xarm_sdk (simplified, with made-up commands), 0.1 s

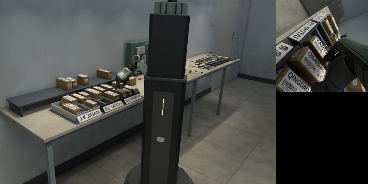R 241 388 28, 20 37 -91, -87 49 0, 40, tips 19 15 149, 19 94 150, 8 54 76, -13 51 67. Base. Camera -1602 -93 666, 93 17 -34, 19 -98 3
arm.set_servo_cartesian([241.1, 388.5, 27.8, 179.7, 24.7, -119.3])
arm.set_gripper_position(292)
arm.move_thumb(18.7, 15.4, 148.9)
arm.move_index(19.0, 93.8, 150.3)
arm.move_middle(8.4, 54.3, 75.9)
arm.move_ring(-13.3, 51.2, 67.1)
base.move(0.0, 0.0, 0.0)

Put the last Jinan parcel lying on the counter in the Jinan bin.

arm.set_servo_cartesian([285.5, 388.6, 33.4, 179.6, 25.6, -119.3])
arm.set_gripper_position(375)
arm.move_thumb(19.2, 6.3, 148.9)
arm.move_index(19.4, 104.5, 150.3)
arm.move_middle(8.4, 52.2, 84.7)
arm.move_ring(-13.3, 48.1, 74.9)
